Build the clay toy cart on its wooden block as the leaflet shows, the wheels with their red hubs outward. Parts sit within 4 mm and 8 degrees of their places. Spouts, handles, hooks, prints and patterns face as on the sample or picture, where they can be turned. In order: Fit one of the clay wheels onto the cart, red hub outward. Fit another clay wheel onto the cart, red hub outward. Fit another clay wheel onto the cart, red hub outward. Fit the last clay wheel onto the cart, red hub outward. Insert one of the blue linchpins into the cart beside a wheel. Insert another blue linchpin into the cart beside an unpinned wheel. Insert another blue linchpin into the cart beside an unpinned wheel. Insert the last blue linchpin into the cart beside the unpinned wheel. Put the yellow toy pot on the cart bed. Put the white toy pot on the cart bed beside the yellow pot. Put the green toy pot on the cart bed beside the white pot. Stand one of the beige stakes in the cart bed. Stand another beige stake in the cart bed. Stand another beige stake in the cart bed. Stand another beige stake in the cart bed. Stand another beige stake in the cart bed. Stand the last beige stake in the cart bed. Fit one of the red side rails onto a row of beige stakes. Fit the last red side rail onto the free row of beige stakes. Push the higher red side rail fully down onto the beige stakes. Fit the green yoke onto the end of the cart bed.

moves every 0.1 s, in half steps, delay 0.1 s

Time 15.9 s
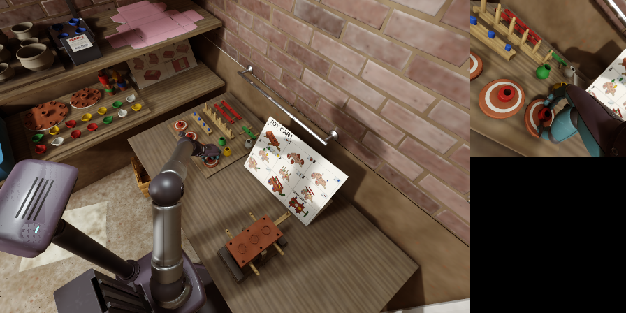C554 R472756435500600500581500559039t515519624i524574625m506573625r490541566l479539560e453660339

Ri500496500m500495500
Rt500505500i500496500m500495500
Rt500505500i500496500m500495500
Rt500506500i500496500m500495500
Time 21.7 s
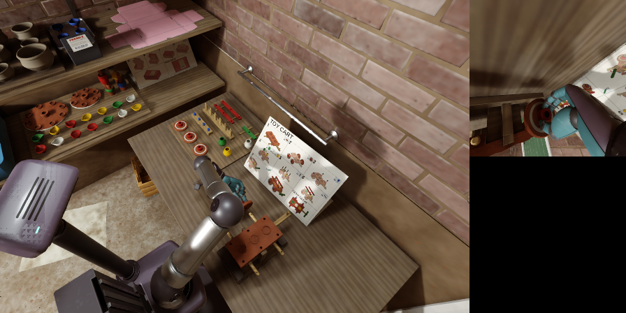C554 R511742365558504419553574541019t515529624i524564625m506563626r490543556l478541551e495669327

R508498486e486486498
R503498493
hold
hold
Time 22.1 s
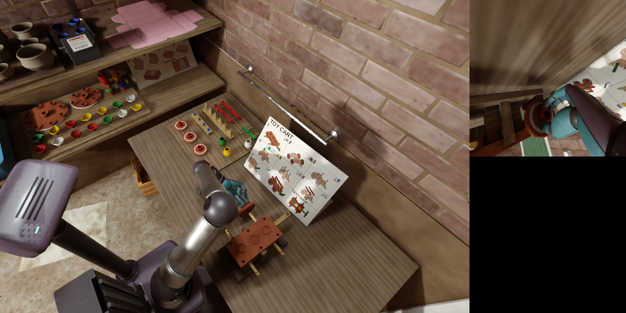C554 R513742363559502419556571543019t515529624i524564625m506563626r490543556l478541551e493668327

R504498491496498498500e494496499
R507496484494496495500e486490498
R512496479e483484494
R512496479t501526490m499486493e483484490
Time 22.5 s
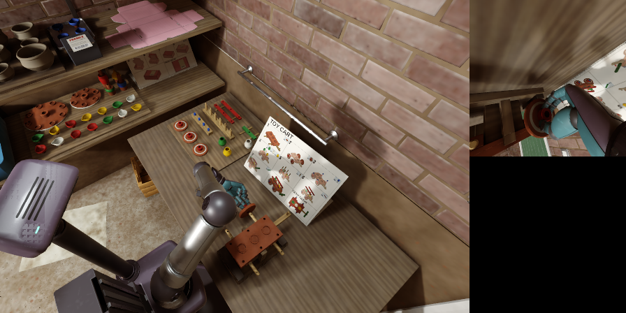C554 R514741361561498420557571542019t515529624i524564625m506563626r490543556l478541551e491666326

R513498480e490486489
R513498482
R508498486
hold
